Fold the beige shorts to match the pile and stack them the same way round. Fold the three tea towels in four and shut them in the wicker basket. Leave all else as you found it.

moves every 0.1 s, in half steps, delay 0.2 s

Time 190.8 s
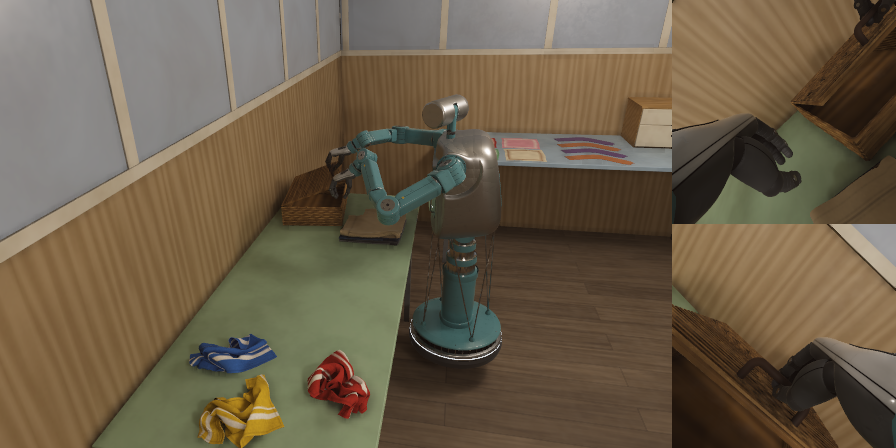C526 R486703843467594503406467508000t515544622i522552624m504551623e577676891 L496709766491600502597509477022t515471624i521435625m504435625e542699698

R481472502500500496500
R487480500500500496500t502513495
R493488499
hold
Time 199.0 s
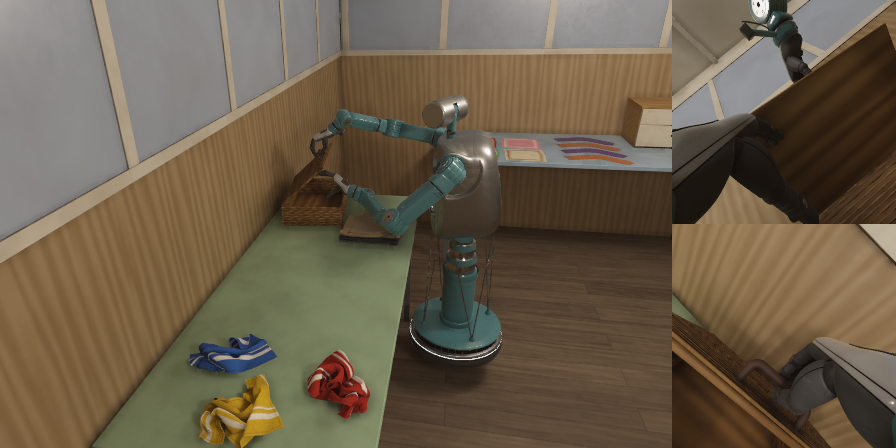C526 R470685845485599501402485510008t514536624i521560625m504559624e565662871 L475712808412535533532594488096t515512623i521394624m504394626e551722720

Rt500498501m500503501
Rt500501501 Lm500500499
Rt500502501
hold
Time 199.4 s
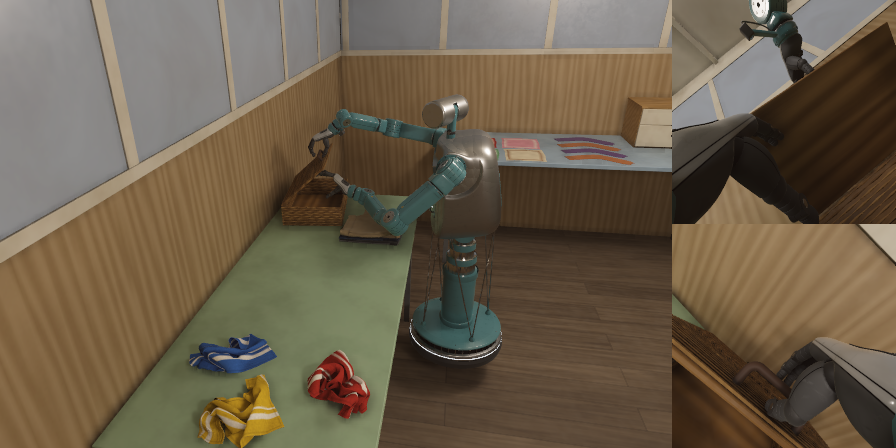C526 R470685845485599501402485510031t515523624i521569625m504568625e565662871 L475712808412535533532594488096t515512623i521394624m504394626e551722720

R500498500t500501500
Lm500499500
R502496499 Lm501498500
hold
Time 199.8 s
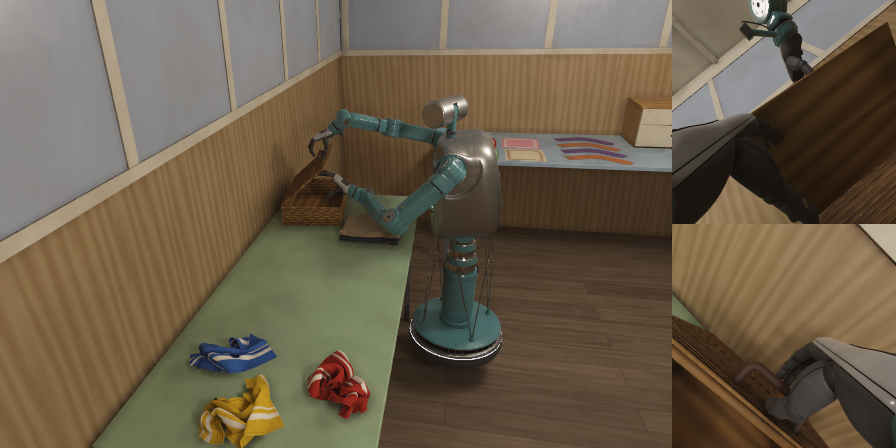C526 R470685845485599501402485510029t515525625i521569625m504569625e565662871 L475712808412535533532594488096t515513623i521394624m504395625e551722720

R500498500
hold
R500498500
Lm500499500
hold
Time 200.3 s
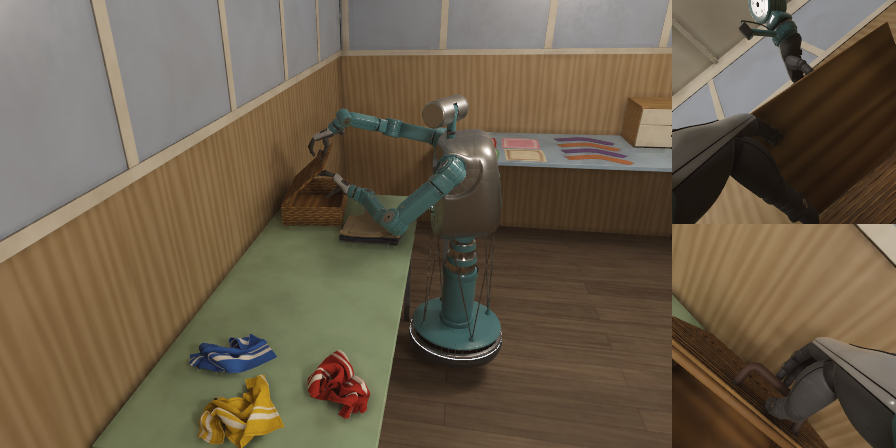C526 R470685844485599501402485510029t515525625i521569625m504569625e565662871 L475712808412535533532594488096t515513623i521394624m505394625e551722720

Lm499499500
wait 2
R503486501e503486501
R504472500
R508452498
R513444498
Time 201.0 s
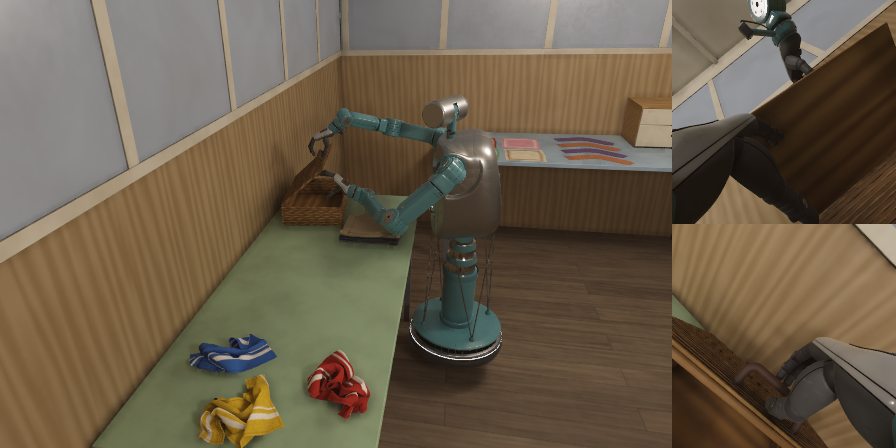C526 R470684845485599501402485510029t515525625i521569625m504569625e565660871 L475712808412535533532594488096t515513623i521394624m504393625e551722720

R530450503
R548466508500502500500
R559480512500504500500
R562488510500504500500
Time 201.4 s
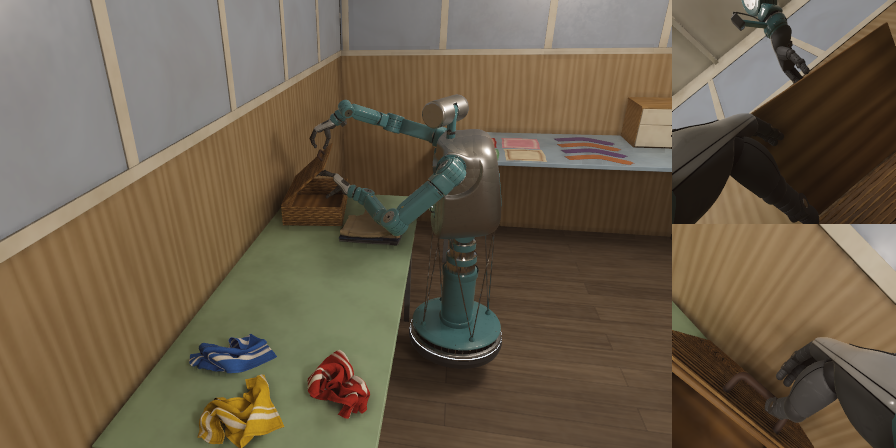C526 R474673845485599501402485510029t515525625i521569625m504569625e567655871 L475712808412535533532594488096t515513623i521394624m504394625e551722720

R564494509e534500552
R564498509500502500500e534496548
R564506509499504498500
R563512507499504498500
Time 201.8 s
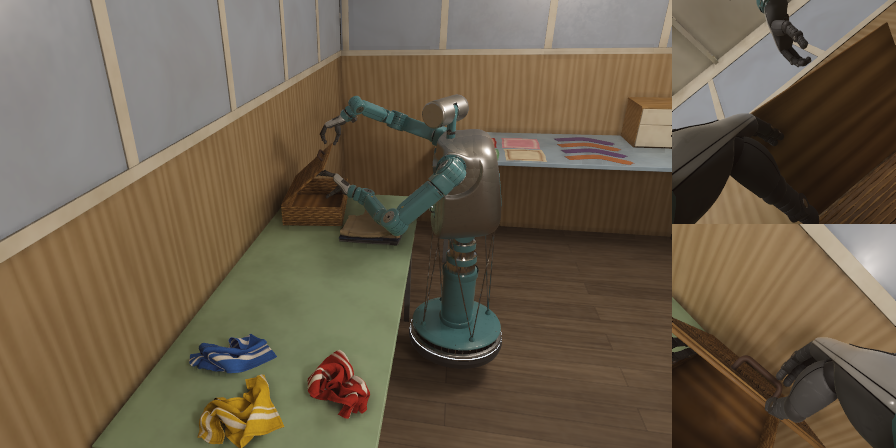C526 R487670847484599502402484512029t515525625i521569625m504569625e573655883 L475712808412535534532594488096t515513623i521394624m504394625e551722720

R561520506499504498500
R560524505500506500500
R559526503
R559526503499504498500 Lm501499500
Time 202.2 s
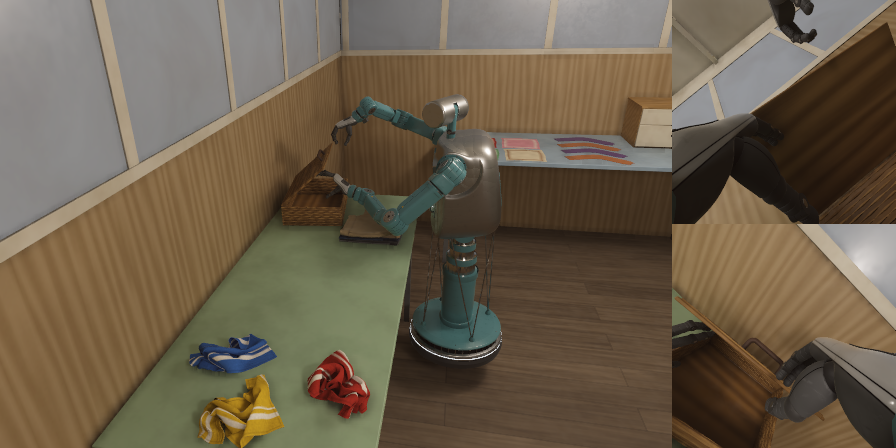C526 R500672849484599502402484515029t515525625i521569625m504569625e580657892 L475712808412535534532594488096t515513623i521394624m504393625e551722720

R560526505499504498500
R560526505499504498500e534506528
R560526505501504497500
R557526504501504497500
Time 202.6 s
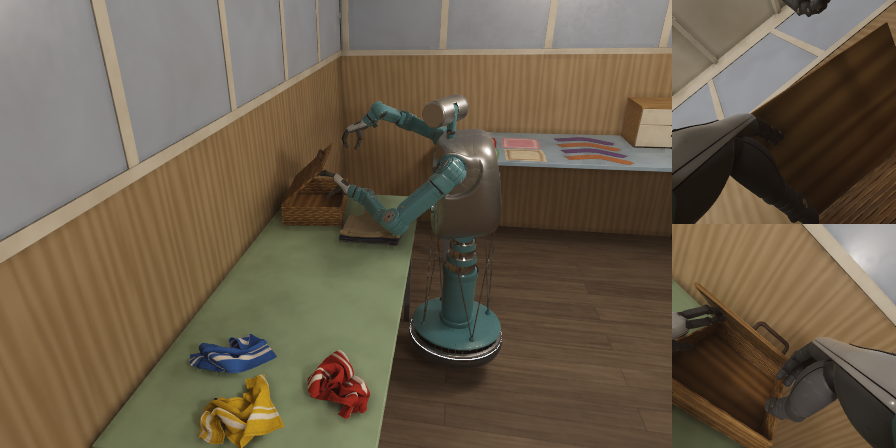C526 R513678850484599503403483518029t515525625i521569625m504569625e587660899 L475712808412535533532594488096t515513623i521394624m504393625e551722720

R547522502499504498500 Lm499500500
R534514501
R518508500500502500500
hold
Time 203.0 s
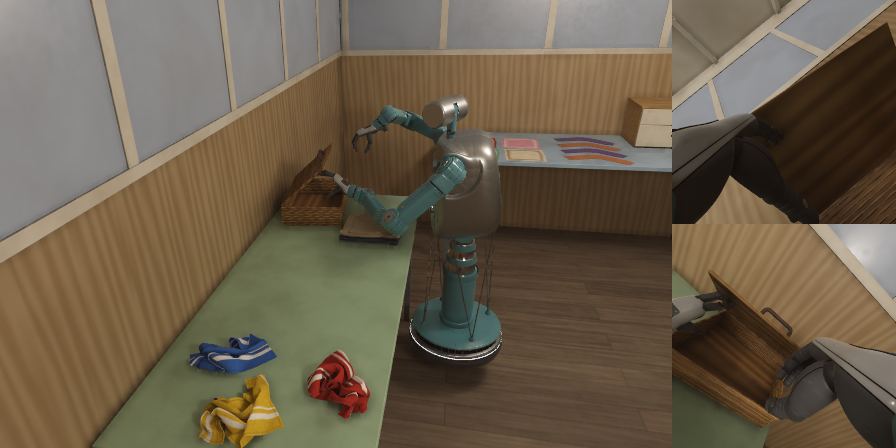C526 R525683851484599503404484521029t515525625i521569625m504569625e593662904 L475712808412535533532594488096t515513623i521394624m505393625e551722720

hold
hold
L493494499
L487486500499500498500
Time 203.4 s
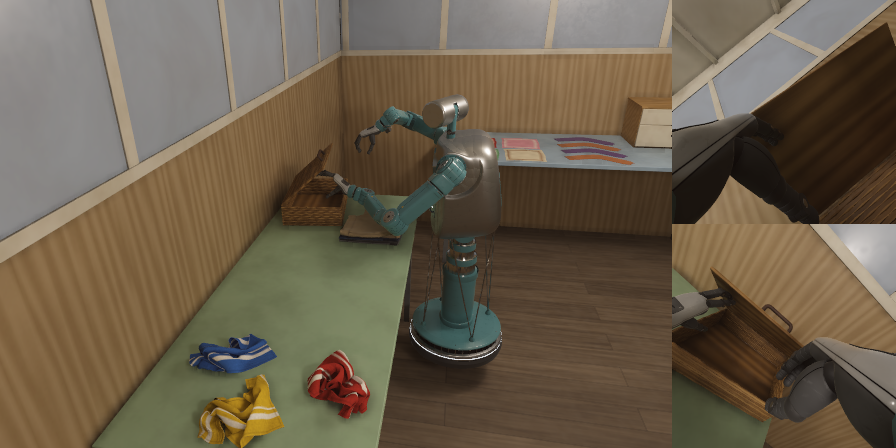C526 R527684851484599503404484522029t515525625i521569625m504569625e594662905 L475712808412535533532594488096t515513623i521394624m504393625e551722720

L479476501498500496500m500500499
L472468502497500495500
L468466502497500493500
L468468502497500493500e476468505
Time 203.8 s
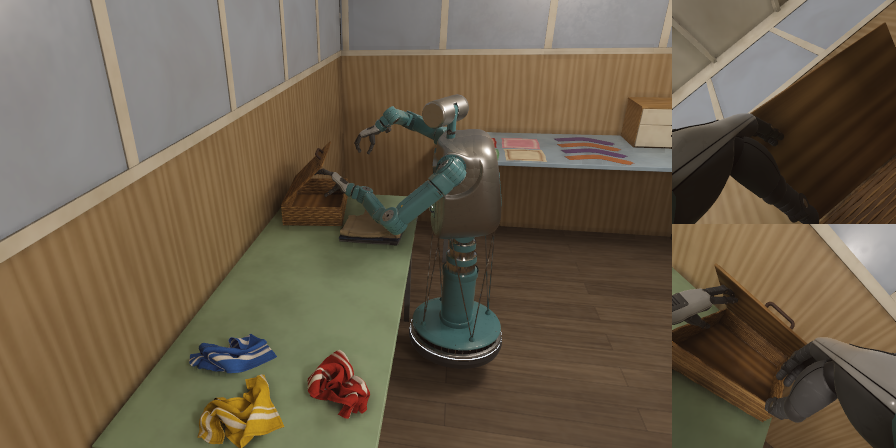C526 R527684851484599503404484522029t515525625i521569625m504569625e594662905 L473709808413536533533593487096t515513623i521394624m504394625e550721720

L468470502497500493500m500499500
L466470503497500493500
L466472503498500492500m500498501
L463474502498500492500
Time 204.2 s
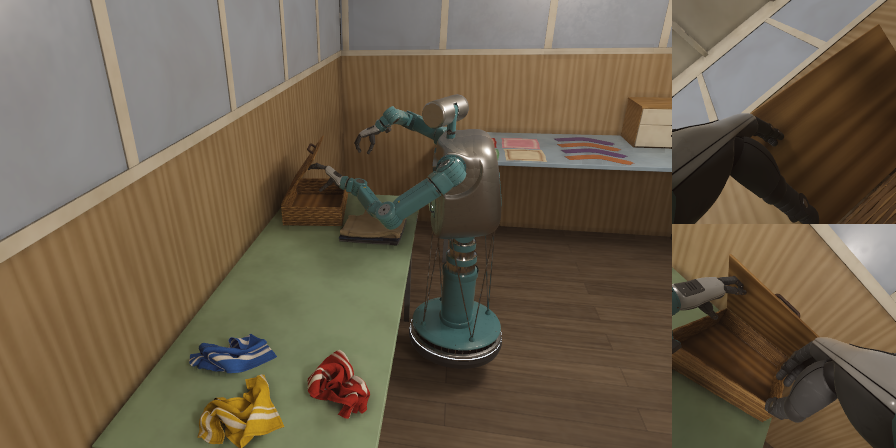C526 R527684851484599503404484522029t515525625i521569625m504569625e594662905 L466703808415541532538591485096t515513623i521394624m504395625e545715722

L463476502497500495500
L461478503497500495500
L460478504497500493500
L460480504497500493500
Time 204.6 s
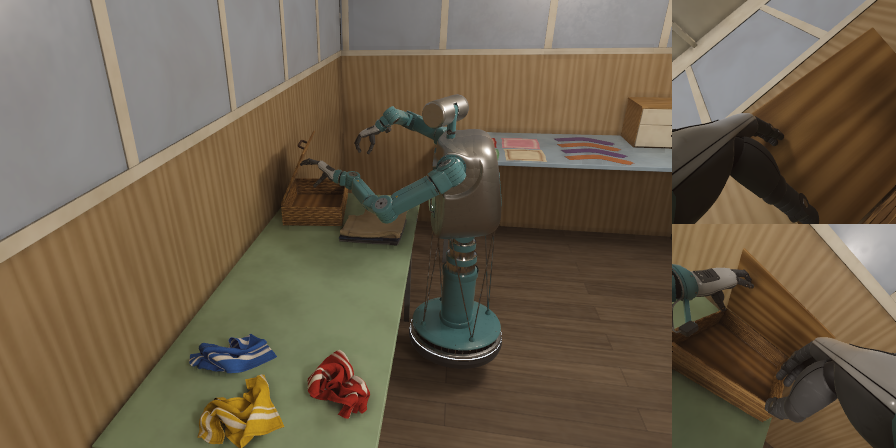C526 R527684851484599503404484522029t515525625i521569625m504569625e594662905 L459697809417546531543589483096t515513623i521394624m504394626e541709724

L460482504498500492500e483462515
L461484503498500492500m500499499e485462516
L468488502497500495500
L477492502498500496500
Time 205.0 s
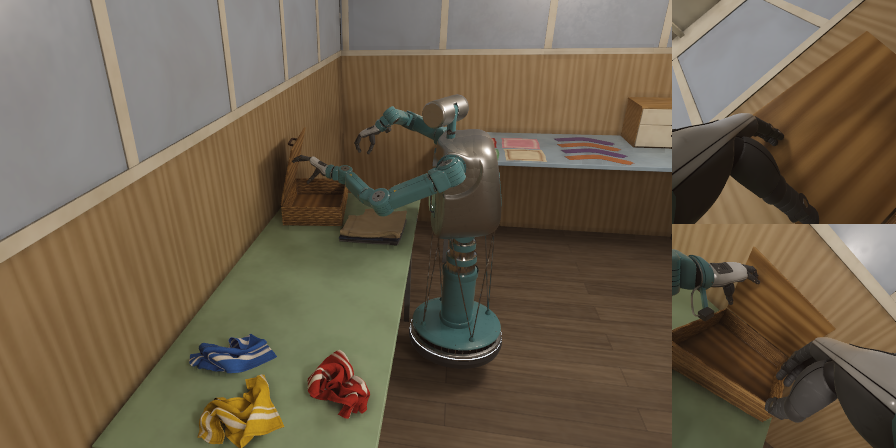C526 R527684851484599503404484522029t515525625i521569625m504569625e594662905 L450693809419551530547586482096t515513623i521394624m504393626e538702728

L487496502
hold
hold
hold
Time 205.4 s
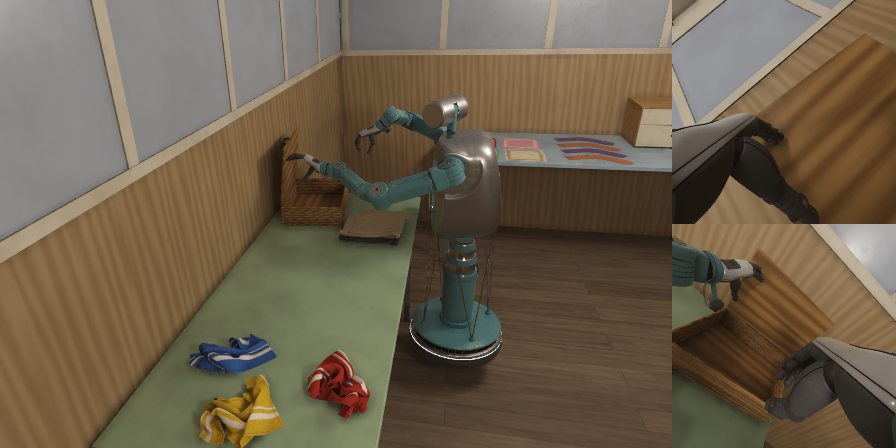C526 R527684851484599503404484522029t515525625i521569625m504569625e594662905 L445691810421554530550584481096t515513623i521394624m504393625e536697731

Lm500501500
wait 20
L497500499
L494500501499500498500
L490498503
L487498502498500496500
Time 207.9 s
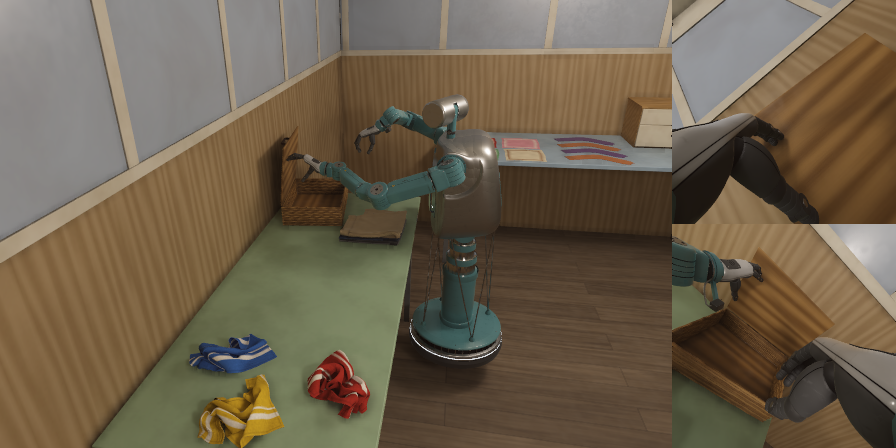C526 R527684851484599503404484522029t515525625i521569625m504569625e594662905 L445691810421554530550584481096t515513623i521394624m504394625e536697731

L487498502m500500501
L489498501
L489498501499500498500
L487498500
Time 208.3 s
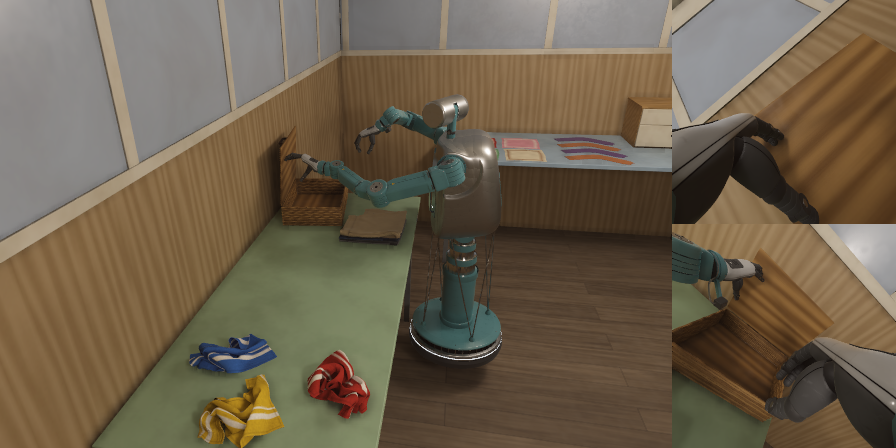C526 R527684851484599503404484522029t515525625i521569625m504569625e594662905 L442691810422556529552583480096t515513623i521394624m504394625e536695733

L487498502499500498500m500499500
L487498502
L489498501501500497500
L491500500
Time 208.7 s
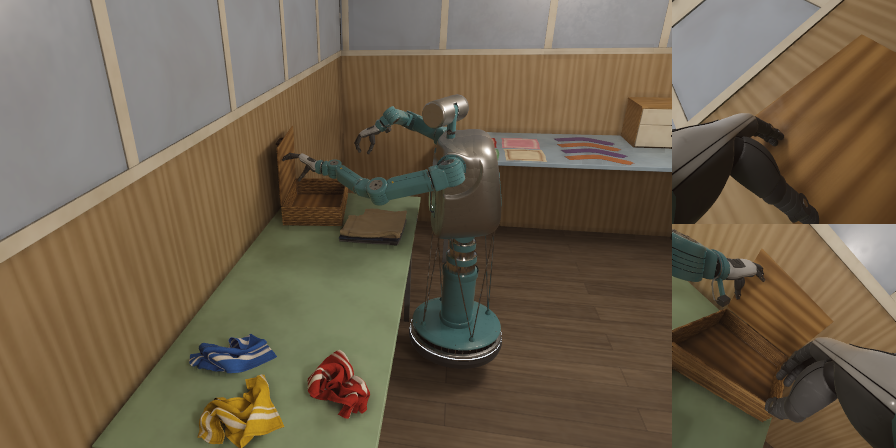C526 R527684851484599503404484522029t515525625i521569625m504569625e594662905 L440691810423557529553582480096t515513623i521394624m504394626e536693735

L494500501499500498500
L496498502m499500499
hold
L500500500
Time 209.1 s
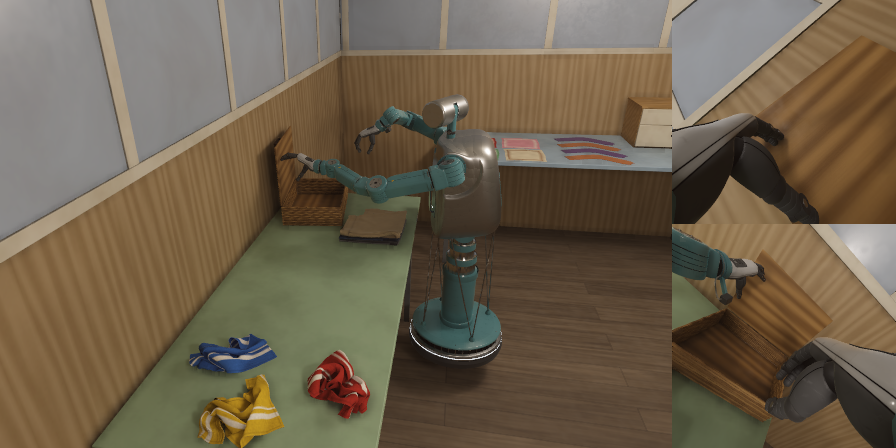C526 R527684851484599503404484522029t515525625i521569625m504569625e594662905 L438691810424558529554582479096t515513623i521394624m504393626e535692736

hold
Lm501500500
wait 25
L497500499
L496500500
L494500501
L492498502
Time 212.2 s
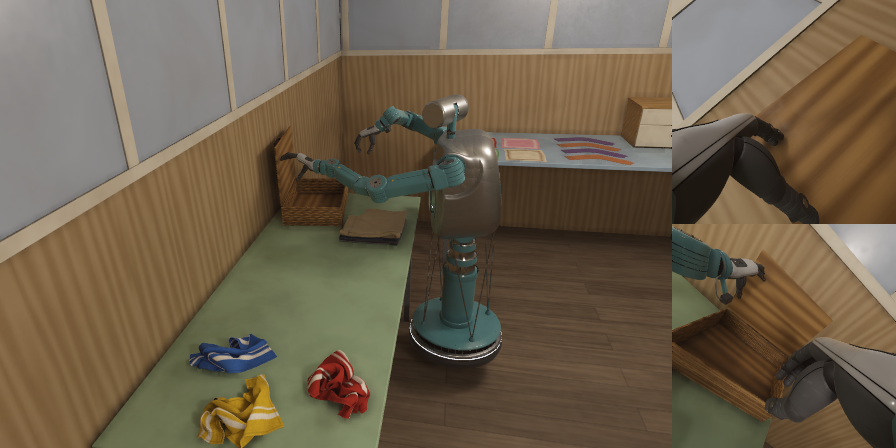C526 R527684851484599503404484522029t515525625i521569625m504569625e594662905 L437691810424558529554582479096t515513623i521394624m504394625e535691737

L490498503
L491500500m499500501
L491502500499500498500
L492500502
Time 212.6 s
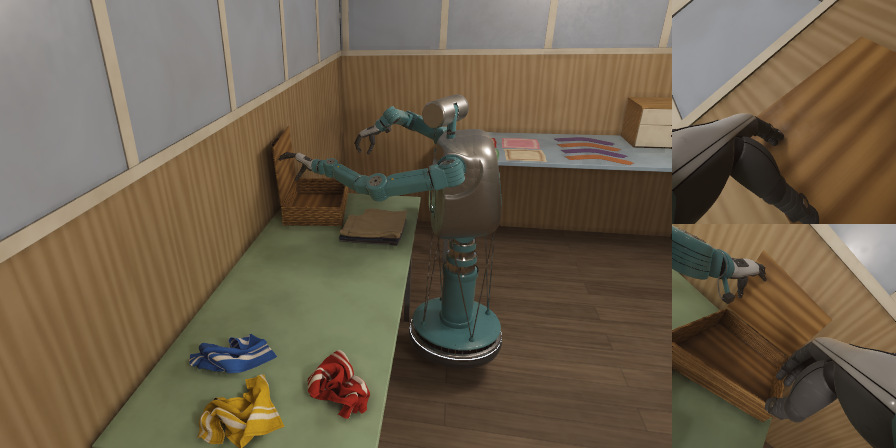C526 R527684851484599503404484522029t515525625i521569625m504569625e594662905 L436690811424558529554582479096t515513623i521394624m504394625e535690738

L492500502
L491498500
L491500500m501500499
L493500499
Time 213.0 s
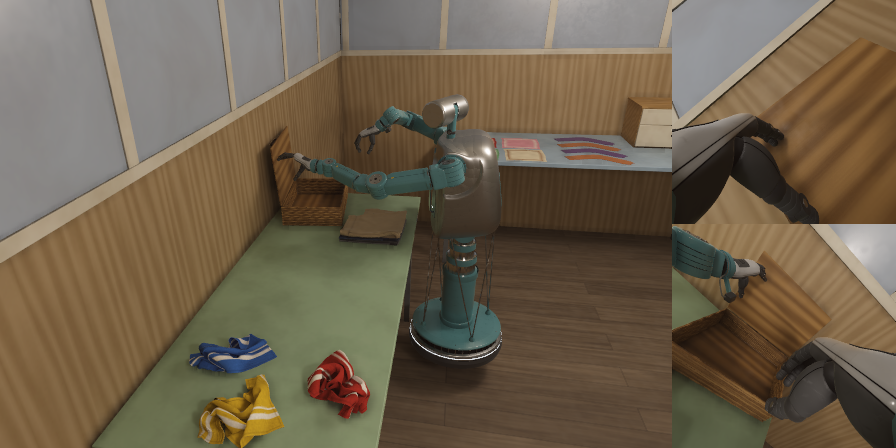C526 R527684851484599503404484522029t515525625i521569625m504569625e594662905 L434690811424558529554581479096t515513623i521394624m504394626e535689740

Lm500498499
hold
Lm499497500
hold
Lm499496500
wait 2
L500500500m499495499
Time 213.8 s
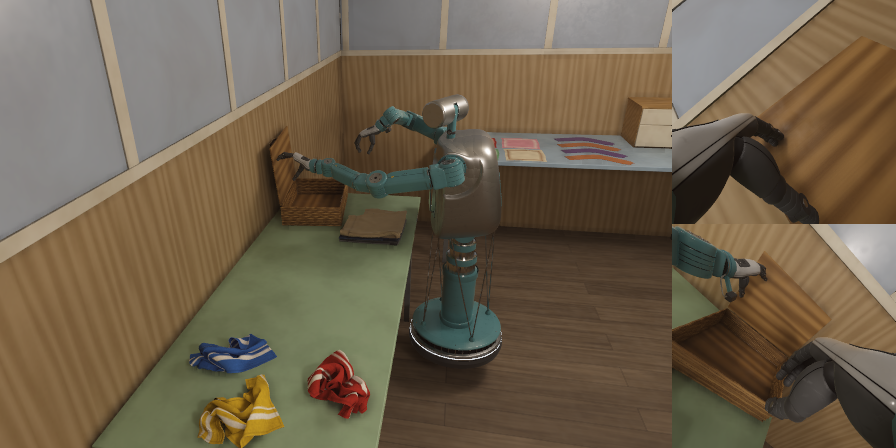C526 R527684851484599503404484522029t515525625i521569625m504569625e594662905 L433690811424558529554581479096t515513623i521394624m504395625e536688742

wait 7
L502500499
L508500498m499497500
L515502499
L521500499m500502501
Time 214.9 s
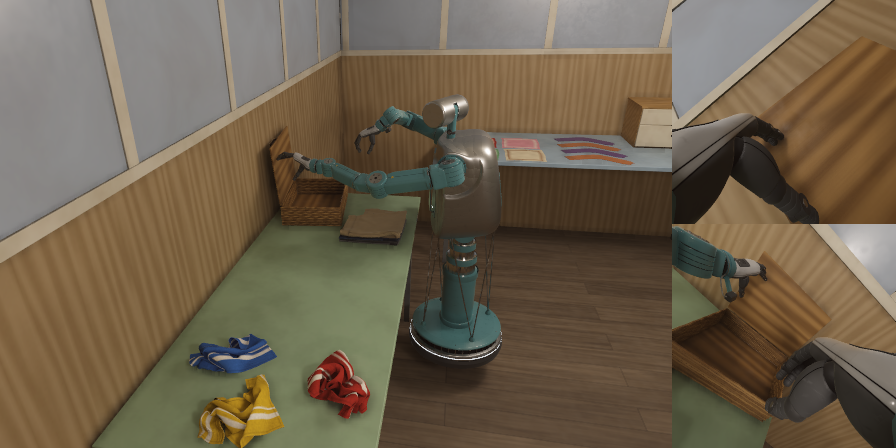C526 R527684851484599503404484522029t515525625i521569625m504569625e594662905 L434690811424558529554581479096t515513623i521394624m504392625e535688741

L523500498
L523500498m501503500
L519500498
L513500498
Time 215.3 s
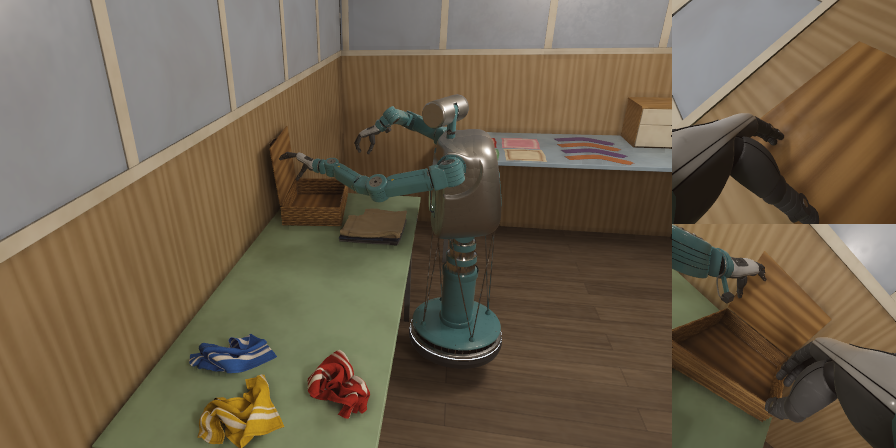C526 R527684851484599503404484522029t515525625i521569625m504569625e594662905 L438690810424558529554581479096t515513623i521394624m503392625e535691737

L506502499
hold
hold
hold
